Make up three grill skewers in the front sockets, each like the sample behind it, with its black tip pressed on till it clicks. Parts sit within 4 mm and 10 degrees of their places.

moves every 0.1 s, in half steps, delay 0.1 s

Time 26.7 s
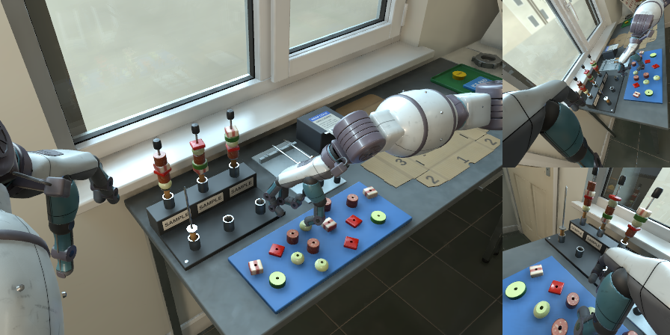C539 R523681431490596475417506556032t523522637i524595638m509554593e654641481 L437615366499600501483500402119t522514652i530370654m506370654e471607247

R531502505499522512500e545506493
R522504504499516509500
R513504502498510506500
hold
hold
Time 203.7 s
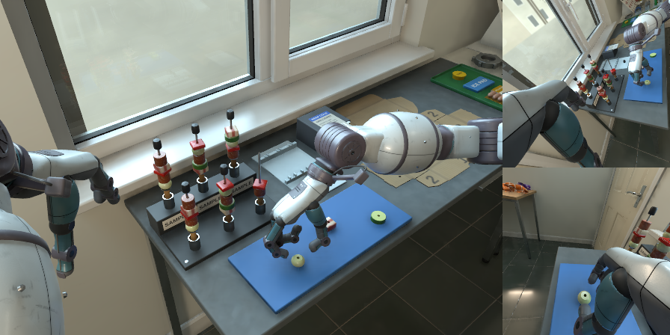C539 R522686408508594467403500476026t524526633i525590635m509554592e648660470 L437615366499600500483500402119t522514652i530370654m506370654e471607248

R496530495i500495500
R498526496t501502500i501495500
R500516497t501504500i501495500
Rt500504500i500495500
Rt500504500i501495500
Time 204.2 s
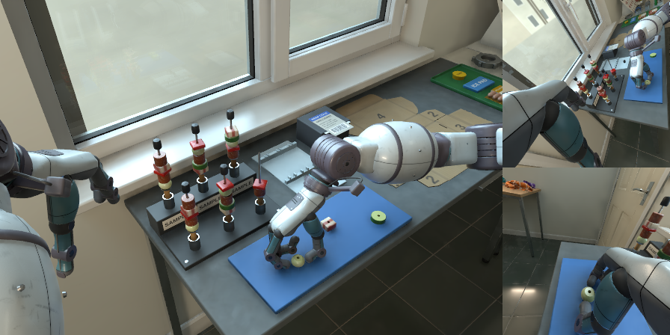C539 R522692407508594467403500474019t525530633i526583635m509554592e648662468 L437615366499600501483500402119t522514652i530370654m506370654e471607248

Rt500503500i501495500
R500496500t500503500i501495500
R500490500t500499500i500499500
R500474500t500501499i500499499m500500499
R500456503500504500500t500504498i500497498m500500496
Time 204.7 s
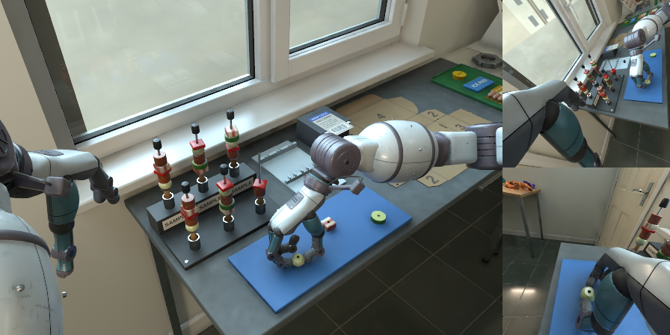C539 R522690407508594467403500475014t524532634i526578636m509554592e648662468 L437615366499600501483500402119t522514652i530370654m506370654e471607248

R497438510500510500500t500505498i500496498
R493428520500514500500m500500496
R487428538500518500500t500505499i501494498m500500496
R479432556501518498500i501493498m500500496
R475434566501518498500m500500496
